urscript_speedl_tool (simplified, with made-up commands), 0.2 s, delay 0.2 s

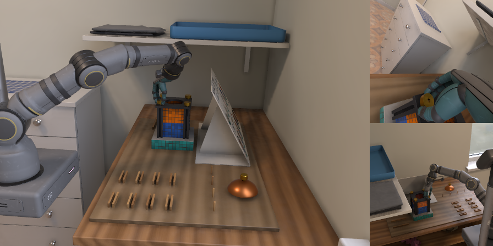R -81 347 1198, 0 100 0, -56 0 83, 23, tips 13 20 104, 20 54 106, 5 56 105. Base. Camera 1344, 1 34 94, 100 -3 0

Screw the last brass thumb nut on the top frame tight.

speedl(in_tool([0.000, 0.003, 0.001, 0.00, 0.01, 1.27]), a=5)
rq_move(240)
set_thumb([0.005, 0.039, -0.010])
set_index([-0.004, -0.015, -0.010])
set_middle([0.000, -0.015, -0.010])
set_base([0.000, 0.000, 0.00])
